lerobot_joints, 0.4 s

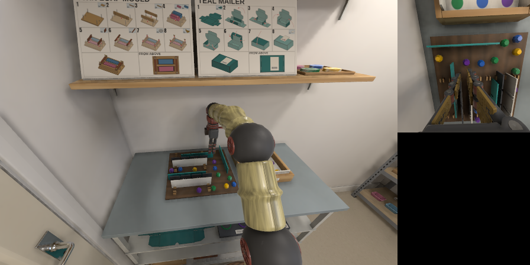R joints 11 21 16 71 0 72 -89, 677 -126 117, -1 0 -100, -98 21 1, 18. Torso joints 36. Base. Camera 62 162 706, 79 -26 -56, -31 -95 0
{"j1.pos": 11.2, "j2.pos": 21.3, "j3.pos": 15.8, "j4.pos": 71.1, "j5.pos": 0.1, "j6.pos": 71.8, "j7.pos": -89.2, "grip.pos": 13, "t1.pos": 35.5, "forward.pos": 0.0, "left.pos": 0.0, "turn_left.pos": 0.0}

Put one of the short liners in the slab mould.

{"j1.pos": 1.8, "j2.pos": 20.1, "j3.pos": 16.7, "j4.pos": 72.7, "j5.pos": 0.6, "j6.pos": 70.4, "j7.pos": -79.5, "grip.pos": 13, "t1.pos": 35.5, "forward.pos": 0.2, "left.pos": 0.0, "turn_left.pos": 0.0}
